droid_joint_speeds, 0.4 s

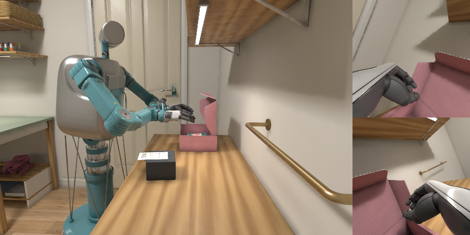R joints 53 30 -81 113 -36 -94 157, 564 -120 166, 89 34 -32, 42 -88 23, 12, tips 15 33 125, 21 60 125, 4 60 125. L joints 55 26 -83 111 -36 -100 158, 560 104 165, 90 -30 -31, -38 -90 -23, 11, tips 15 -34 124, 21 -60 126, 4 -60 125. Torso joints 261. Base. Camera 551 -1184 378, -6 98 -19, 100 6 0

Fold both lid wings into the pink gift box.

[-0.01, 0.11, 0.33, 0.26, 0.40, -0.05, -0.36, 0.63, 0.000, -0.028, 0.000, 0.000, 0.029, 0.000, 0.000, 0.030, 0.000, -0.06, 0.12, 0.39, 0.28, 0.33, 0.01, -0.39, 0.63, 0.000, 0.032, 0.001, -0.001, -0.032, 0.000, 0.000, -0.034, 0.001, 0.000, 0.000, 0.000, 0.000]
